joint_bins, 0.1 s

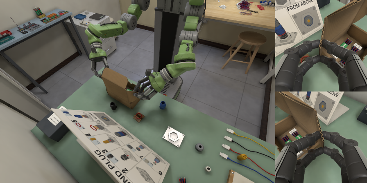R joints 3 -14 65 57 64 -83 66, 642 -77 135, 58 57 -58, 70 -71 0, 0, tips 19 -6 146, 18 7 146, -18 9 145, -18 -1 143. L joints 15 -3 51 64 75 -97 64, 646 166 134, 57 -58 -58, -71 -70 0, 0, tips 19 6 146, 18 -7 145, -18 -6 146, -18 3 144. Torso joints 653. Base. Camera 919 396 626, -46 -39 -80, -55 83 -8

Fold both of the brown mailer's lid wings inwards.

120 119 132 135 108 138 144 1 128 128 128 128 128 128 128 128 128 128 128 128 122 116 131 139 111 141 139 0 128 128 128 128 128 128 128 128 128 128 128 128 128 128 128 128
